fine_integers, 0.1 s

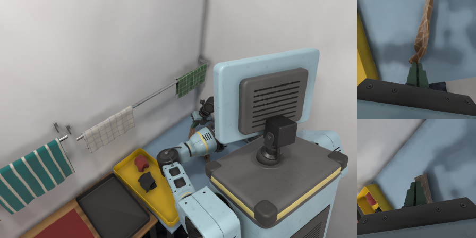R 620 -128 129, 29 28 -92, -14 -93 -33, 2. L 413 -97 133, 28 10 -96, -16 -98 -15, 2. Base. Camera -122 456 1099, 60 -39 -70, -52 -85 2
62046,-12846,12932,-27906,2697,-3887,213,41343,-9688,13259,-29777,2787,-4079,214,0,0,0

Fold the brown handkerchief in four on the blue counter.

62303,-11999,12950,-28383,910,-3650,397,41371,-11216,13267,-30362,987,-4030,401,5,-5,-5
